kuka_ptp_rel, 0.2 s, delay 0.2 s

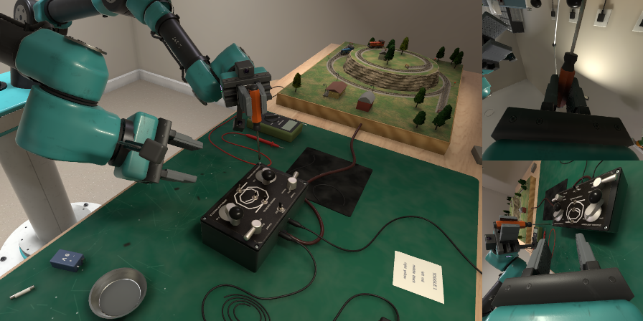R joints -1 63 37 37 47 156, 927 -160 149, 56 66 -50, 25 -71 -66, 44. L joints -7 69 54 -71 -40 34, 962 0 197, 67 -74 1, 74 67 12, 17. Camera 1196 -489 465, -37 71 -60, 87 49 4

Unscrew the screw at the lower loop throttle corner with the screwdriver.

L: PTP_REL {A1 0.90, A2 3.44, A3 -7.89, A4 -6.88, A5 -3.49, A6 6.93}
L: GRIP(0.0)
